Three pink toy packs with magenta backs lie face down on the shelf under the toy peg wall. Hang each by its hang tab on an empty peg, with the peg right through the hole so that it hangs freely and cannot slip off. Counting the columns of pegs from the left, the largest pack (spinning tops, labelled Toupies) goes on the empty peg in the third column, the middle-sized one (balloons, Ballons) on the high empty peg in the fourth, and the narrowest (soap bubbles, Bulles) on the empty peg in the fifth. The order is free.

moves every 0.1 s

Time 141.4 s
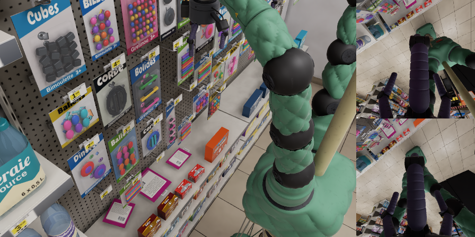C543 R568622515500600500558500582102e646594493 L518620454500600500558500582102e558593384

R501499499 L501499499
R501500499 L501500499
R501504499e498505500 L501504499e499505501
R501509499e498511500 L501509499e499511501
R501516499e498518500 L501515498e499518501
R501521499e499523500 L501521499e499523501
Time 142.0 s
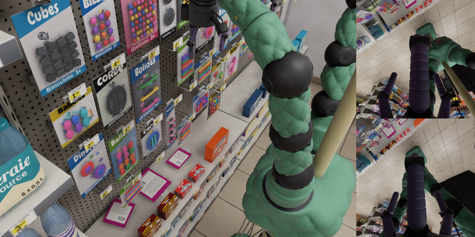C543 R567625515500600500558500582102e646596493 L518623454500600500558500582102e558596384

R501527499e500525500 L502527499e500526500
R502530498e501526500 L502531499e500527499
R502530498e501527500 L502530498e500527499
R502528498e500527500 L501528498e500527500
R501526499e499527500 L501526499e499527501
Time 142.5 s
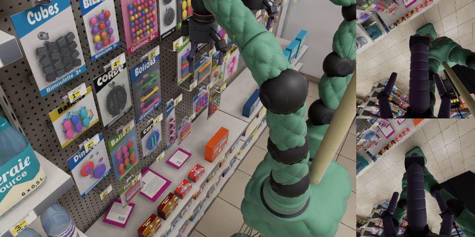C543 R568638515500600500558500582102e647607493 L518635454500600500558500582102e558607383

R500524500e498527501 L500525499e499527502
R500525499e498527501 L501525499e499527502
R501526499e499527500 L501526499e499527501
R502526498e499527500 L502525499e499527501
R502524499e499527500 L502524499e499527502
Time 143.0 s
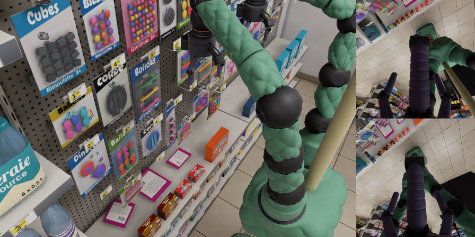C543 R568649515500600500558500582102e647618493 L518646454500600500558500582102e558618383

R501525499e498527500 L501525499e499527502
R501525499e498527501 L501525499e499527502
R501526499e498527500 L501526499e499527501
R501526499e499527500 L501526499e499527501
R501526499e499527500 L501526499e499527501
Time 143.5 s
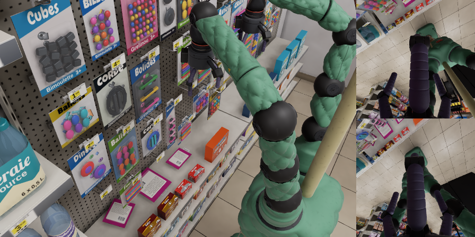C543 R568660515500600500558500582102e646629493 L518657454500600500558500582102e558629384

R501526499e499526500 L501525499e499527501
R501525499e499526500 L501525499e499527501
R501524499e499526500 L501525498e500527501
R501524499e498526500 L501525498e499527501
R501524498e498527500 L501524499e499527501
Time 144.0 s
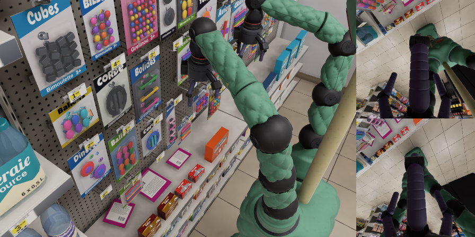C543 R568671515500600500558500582102e646640493 L518668454500600500558500582102e558640383

R501524499e498527500 L501524499e499527502
R501523499e498527500 L501523500e499527502
R501520499e497527501 L501520499e499527503
R501515499e497522501 L501515499e499522503
Re497514501 Le499515503
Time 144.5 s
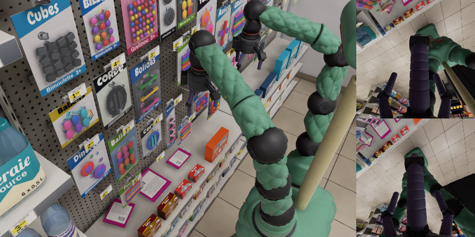C543 R568680515500600500558500582102e646651493 L518678454500600500558500582102e558651384

R501503499 L501503499
hold
hold
hold
R501500499 L501500499
R501502499 L501502499
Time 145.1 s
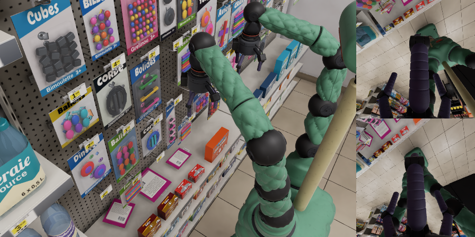C543 R568681515500600500558500582102e646653493 L518679454500600500558500582102e558652384

R501507499e499508500 L501507499e500508501
R501513499e499515500 L501513499e499515501
R501519499e498522500 L501519499e499522502
R501524499e499525500 L501524499e500525501
R501529499e501526500 L501529499e500526499
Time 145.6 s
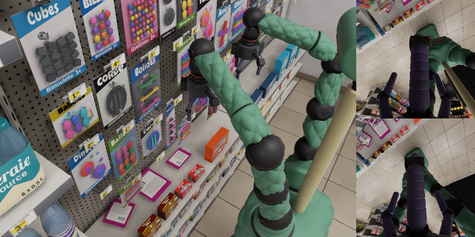C543 R568687515500600500558500582102e646658493 L518685454500600500558500582102e558658384

R501530499e501527500 L501530499e500527498
R501529499e501527500 L501530499e500527499
R501527499e499527500 L501528499e500527500
R501527499e499527500 L501527499e500527500
R501525499e499527500 L501525499e500527501
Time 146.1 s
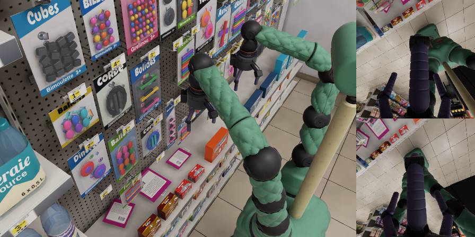C543 R568700515500600500558500582102e646669493 L518697454500600500558500582102e558669383

R501526499e499526500 L501525499e499527501
R501524499e499526500 L501524499e499527501
R501524499e498526500 L501524499e499526501
R501523499e498526500 L501523499e499526501
R500525499e499526500 L501525499e499526501
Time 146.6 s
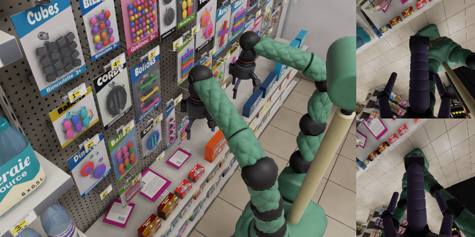C543 R568711515500600500558500582102e646680493 L518708454500600500558500582102e558680384

R500525499e499526500 L501525499e500526501
R501524499e499526500 L501524499e499526501
R501524499e499526500 L501524499e499526501
R501525499e499526500 L501525499e499526501
R501525499e499526500 L501526499e500527501
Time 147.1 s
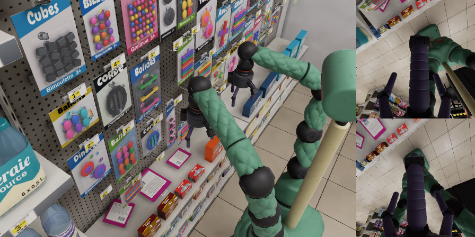C543 R568722515500600500558500582102e646691493 L518719454500600500558500582102e558690384

R501524499e499526500 L501525499e500526501
R501523499e499525500 L501523499e500525501
R501522499e499524500 L501522499e499524501
R501522499e499524501 L501521499e499524501
R501523499e499525501 L501523499e499525501
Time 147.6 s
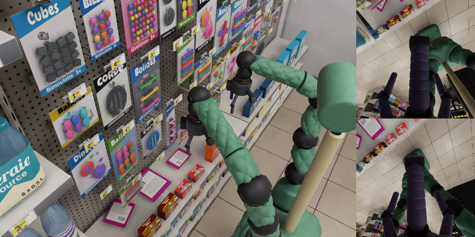C543 R568732515500600500558500582102e646701493 L518729454500600500558500582102e558701384

R501523499e498526501 L501523500e499526502
R501521499e497526501 L501521500e499527503
R501516499e497523501 L501516499e499524504
R501510499e497516500 L501510499e499516503
hold
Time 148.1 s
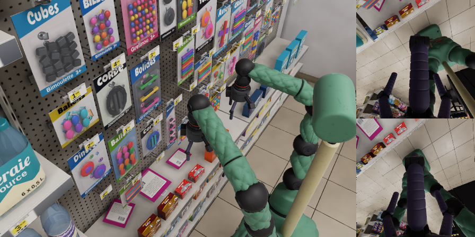C543 R568740515500600500558500582102e646711493 L518737454500600500558500582102e558711384

hold
hold
hold
hold
R496490506502498503500 L499509507499503502460
R491479513503496505500 L497521516498506505460
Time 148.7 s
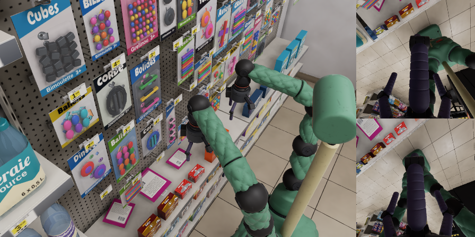C543 R567740515500600500558500582102e646712493 L518738454500600500558500581102e558711384

R485466521505493509500 L495537527497509508460
R481459526507491511500 L494546534496512511500
R480456527508491512500 L494552538496514512460
R481458526508491512500 L494553540496515512460
R484464522507493511500 L493554540496515512466
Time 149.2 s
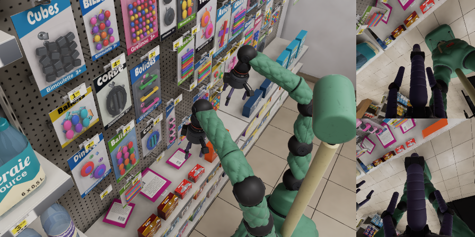C543 R560725525485599507548501588102e637712494 L515757467486599495570514570062e557712391

R487471518506494509500 L493554540497515513500
R492481511 L494554540497515513500
R496489505 L494555540497515513500
R499495501501499501500 L493554540497515513500
L493555541497516513500
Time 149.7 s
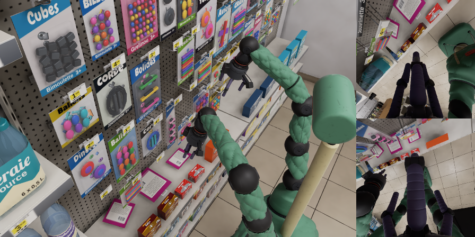C543 R556717530477597511543500590102e632712495 L511780484468594493579531553028e555714404

L493554540498516513500
L493555540498516513500
L493555539498516513500
L494555540498516513500
L494555540499517512500
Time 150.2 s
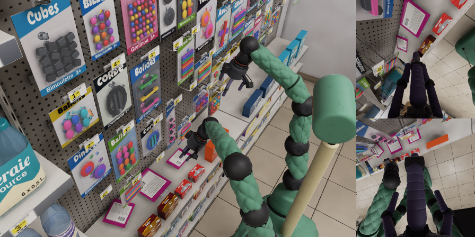C543 R556717530477597511543500590102e633712495 L508803501451587498582547533028e553720421

L494555540499517512500
L494555540499517511500
L494554541499517511500
L494554542499518511500
L494553542499518512500
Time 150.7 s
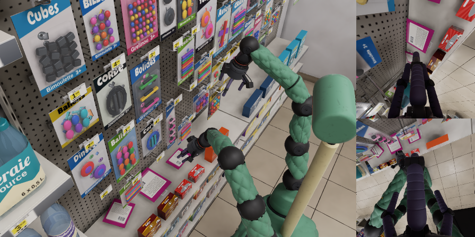C543 R556717530477597511543500590102e633712495 L505826518438578509579561512028e550732439

L493553543500519512500
L493552544500519512500
L492550545500519512500
L492548547500519512500
L491546549500519512500
